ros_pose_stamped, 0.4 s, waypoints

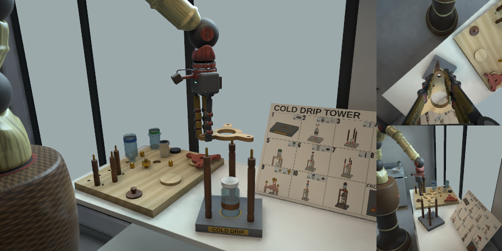R 512 -292 1107, 0 1 -100, 38 92 1, 27. Base. Camera -122 -916 1403, 64 71 -29, 73 -68 -4
pose: {position: {x: 0.5122, y: -0.2918, z: 1.1075}, orientation: {x: -0.195, y: -0.981, z: -0.004, w: 0.003}}
gripper: {position: 0.0273}
base: {forward: 0.0000, left: 0.0000, turn_left: 0.000}

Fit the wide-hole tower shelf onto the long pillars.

pose: {position: {x: 0.5150, y: -0.3012, z: 1.0984}, orientation: {x: -0.217, y: -0.976, z: -0.003, w: -0.001}}
gripper: {position: 0.0151}
base: {forward: 0.0001, left: 0.0000, turn_left: -0.001}
